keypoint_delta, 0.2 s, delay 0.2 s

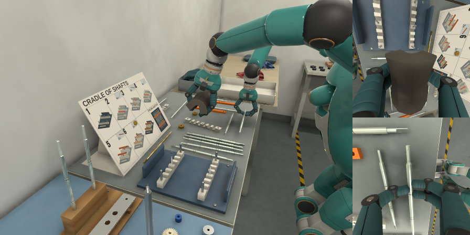R 365 515 1104, -1 100 1, 94 1 -35, 3, tips 0 -11 130, 12 8 130, -12 9 130. L 79 332 755, -25 96 10, -89 -27 36, 22, tips 0 20 145, 12 -19 147, -12 -18 147. Base. Camera 554, 0 43 90, 100 -1 0

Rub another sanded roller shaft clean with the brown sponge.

R499534502505500497496500500t500516489i500487491m500483486 L500500500504501498496499502t500499500i500502500m500502500 B500500500
